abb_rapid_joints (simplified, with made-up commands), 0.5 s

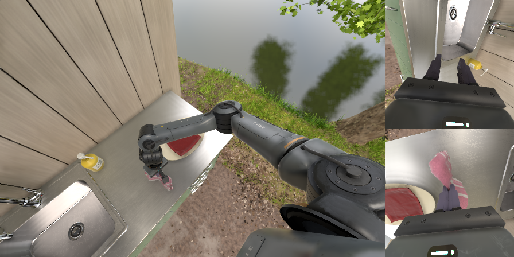R joints 58 23 -80 84 -76 -25 144, 459 -73 156, 1 12 -99, 1 99 12, 4. L joints 46 71 -123 118 42 -42 -19, 354 338 134, 71 0 -71, 71 -1 71, 41. Torso joints 710. Base. Camera 205 -49 916, 34 -37 -87, -74 -67 0
T_ROB_R: MoveAbsJ [58.3,23.4,-80.2,84.1,-76.3,-24.8,144.0], v10, fine, tool0;
T_ROB_R: g_MoveTo 3.5;
T_ROB_L: MoveAbsJ [46.4,70.7,-123.2,117.8,41.9,-42.0,-19.3], v10, fine, tool0;
T_ROB_L: g_MoveTo 40.8;
Set_torso [709.8];
Set_base [0.0,0.0,0.0];

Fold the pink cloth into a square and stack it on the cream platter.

T_ROB_R: MoveAbsJ [74.9,28.7,-93.2,80.5,-74.5,-8.9,141.5], v300, fine, tool0;
T_ROB_R: g_MoveTo 5.9;
T_ROB_L: MoveAbsJ [46.5,71.0,-123.2,118.1,41.8,-42.0,-19.4], v10, fine, tool0;
Set_torso [708.4];
Set_base [0.0,0.1,0.0];
